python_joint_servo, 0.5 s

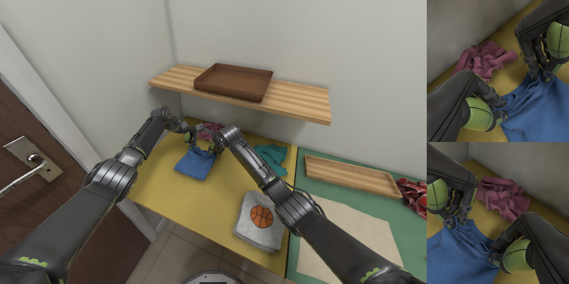R joints 46 3 -39 71 17 -71 54, 615 9 52, -2 34 -94, 98 -16 -8, 0, tips 15 37 125, 21 50 126, 4 53 126, -13 47 122, -28 49 109. L joints 63 7 -33 35 56 -68 -27, 655 97 50, -20 -10 -98, -78 62 9, 0, tips 15 -37 125, 22 -52 126, 4 -53 125, -12 -47 121, -27 -49 110. Torso joints 368. Base. Head 0 44. Camera 107 0 601, 72 -1 -69, -1 -100 0
right.servo_j([0.796, 0.044, -0.681, 1.242, 0.296, -1.245, 0.940])
right.gripper.move(0.000)
right.move_thumb(0.015, 0.037, 0.125)
right.move_index(0.021, 0.050, 0.126)
right.move_middle(0.004, 0.053, 0.126)
right.move_ring(-0.013, 0.047, 0.122)
right.move_little(-0.028, 0.049, 0.109)
left.servo_j([1.094, 0.114, -0.568, 0.604, 0.973, -1.188, -0.465])
left.gripper.move(0.000)
left.move_thumb(0.015, -0.037, 0.125)
left.move_index(0.022, -0.052, 0.126)
left.move_middle(0.004, -0.053, 0.125)
left.move_ring(-0.012, -0.047, 0.121)
left.move_little(-0.027, -0.049, 0.110)
torso.move(0.368)
base.move(0.000, 0.000, 0.000)
head.move(-0.007, 0.762)

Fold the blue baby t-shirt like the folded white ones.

right.servo_j([0.804, 0.038, -0.679, 1.202, 0.308, -1.230, 0.922])
right.move_thumb(0.016, 0.056, 0.119)
right.move_index(0.020, 0.039, 0.121)
right.move_middle(0.004, 0.048, 0.124)
right.move_ring(-0.013, 0.048, 0.122)
left.servo_j([1.125, 0.084, -0.574, 0.516, 0.968, -1.166, -0.496])
left.move_thumb(0.016, -0.056, 0.119)
left.move_index(0.020, -0.041, 0.122)
left.move_middle(0.004, -0.050, 0.123)
left.move_ring(-0.012, -0.047, 0.122)
head.move(-0.008, 0.762)
